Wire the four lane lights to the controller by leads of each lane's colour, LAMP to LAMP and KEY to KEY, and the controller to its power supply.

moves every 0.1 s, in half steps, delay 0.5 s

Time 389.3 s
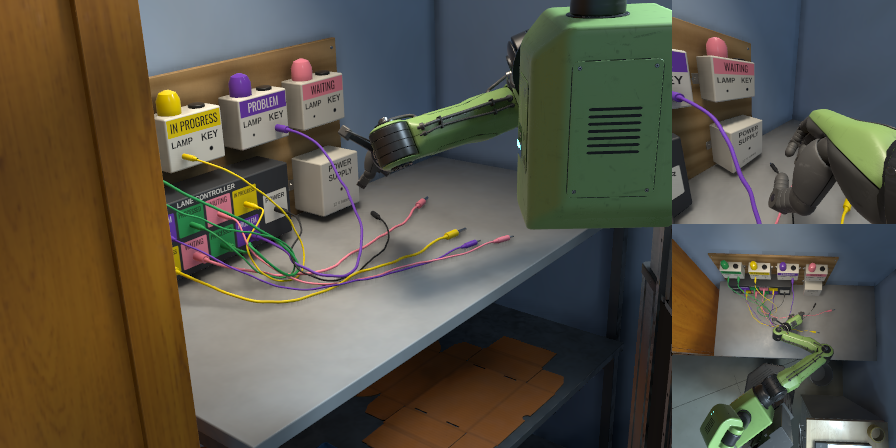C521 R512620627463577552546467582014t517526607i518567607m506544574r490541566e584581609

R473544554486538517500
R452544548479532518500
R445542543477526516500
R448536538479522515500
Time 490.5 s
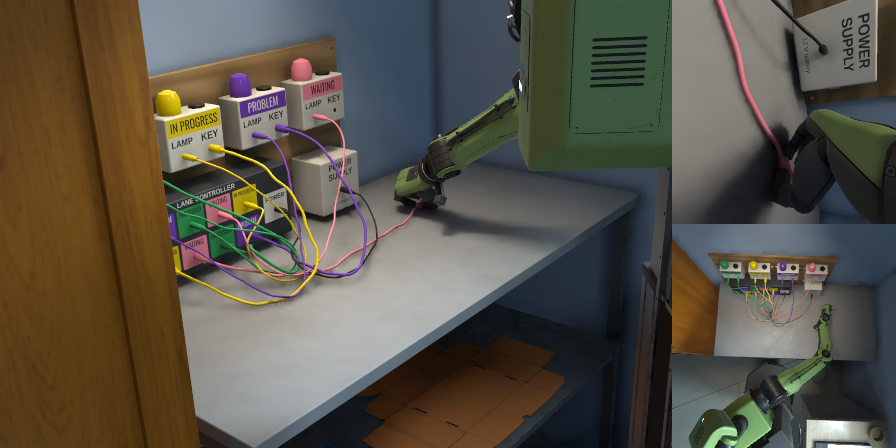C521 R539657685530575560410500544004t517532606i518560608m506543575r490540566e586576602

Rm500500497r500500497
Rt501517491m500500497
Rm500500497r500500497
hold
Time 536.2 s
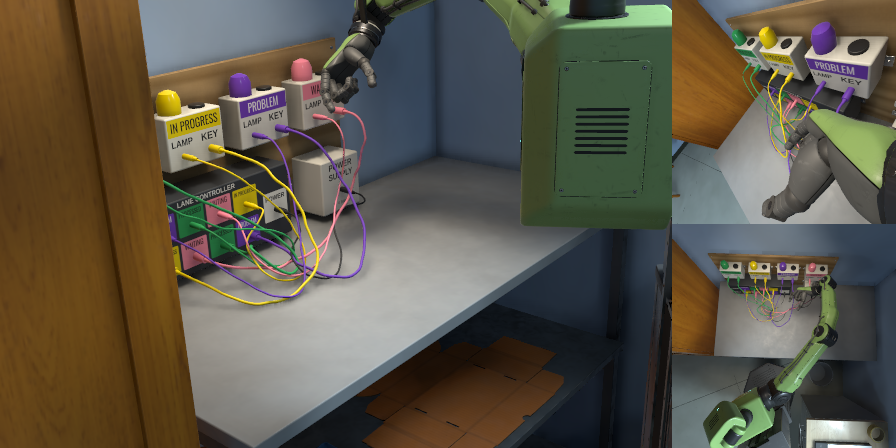C521 R503578623520549415413549509049t515503624i515591626m506543575r490540566e563525612

done
